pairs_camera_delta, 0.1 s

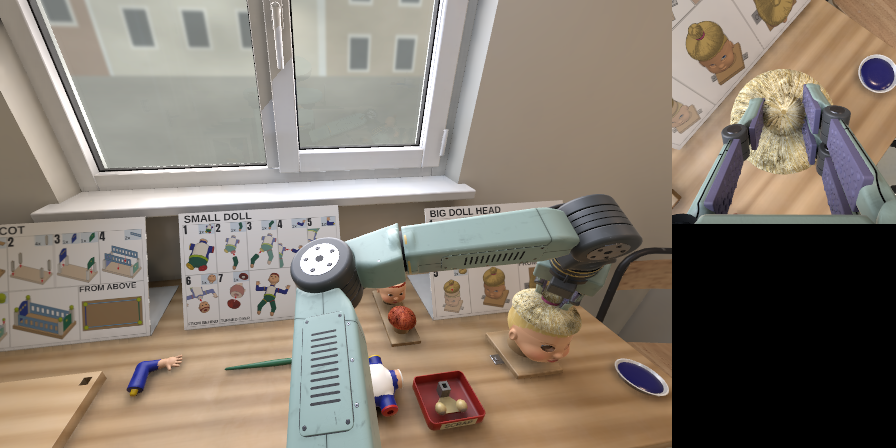R 436 135 540, 40 52 75, 72 32 -61, 32. Base. Head 20 28. Camera 573, 0 -88 -47

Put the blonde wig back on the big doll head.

position x=+0 y=+0 z=+0 rotation rx=+0.0 ry=-0.2 rz=+0.4 grip=+20 | base forward=+0 left=+0 turn_left=+0.0 | head pan=-0.1 tilt=+0.0
